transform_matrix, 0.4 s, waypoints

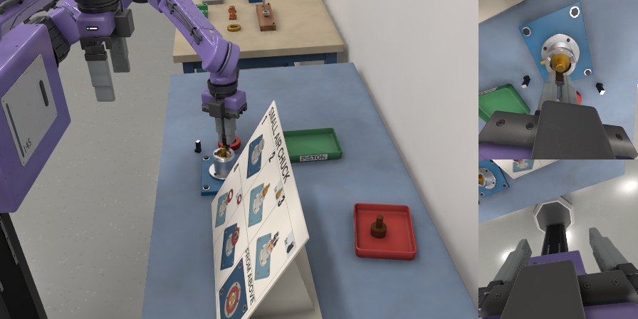R 342 -107 422, 0 0 -100, 0 -100 0, 94. L 484 208 105, 0 -1 -100, -92 39 0, 11. Base. Camera 632 -935 835, -9 82 -57, 100 7 -5
right matrix: 1.000 -0.001 0.000 0.342 -0.001 -1.000 0.000 -0.107 0.000 0.000 -1.000 0.422; gripper: 0.094
left matrix: -0.392 -0.920 0.001 0.484 -0.920 0.392 -0.007 0.208 0.006 -0.003 -1.000 0.105; gripper: 0.011
base: 0.000 0.000 0.000

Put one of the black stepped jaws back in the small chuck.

right matrix: 1.000 -0.001 0.001 0.343 -0.001 -1.000 0.000 -0.107 0.001 0.000 -1.000 0.422
left matrix: -0.392 -0.920 0.000 0.483 -0.920 0.392 -0.007 0.207 0.007 -0.002 -1.000 0.092; gripper: 0.000
